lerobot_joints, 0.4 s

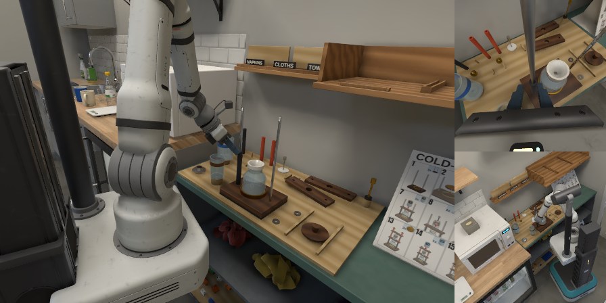R joints -52 12 142 -85 36 137, 401 224 183, 65 -11 -75, -17 -99 0, 29. Torso joints 491. Base. Camera -2 -472 520, 43 81 -40, 89 -46 4
{"j1.pos": -51.8, "j2.pos": 11.9, "j3.pos": 141.7, "j4.pos": -84.6, "j5.pos": 35.6, "j6.pos": 137.5, "grip.pos": 26, "t1.pos": 491.3, "forward.pos": 0.0, "left.pos": 0.0, "turn_left.pos": 0.0}

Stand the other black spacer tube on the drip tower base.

{"j1.pos": -55.9, "j2.pos": 18.3, "j3.pos": 128.3, "j4.pos": -75.4, "j5.pos": 36.8, "j6.pos": 125.8, "grip.pos": 32, "t1.pos": 491.2, "forward.pos": 0.0, "left.pos": 0.0, "turn_left.pos": 0.0}
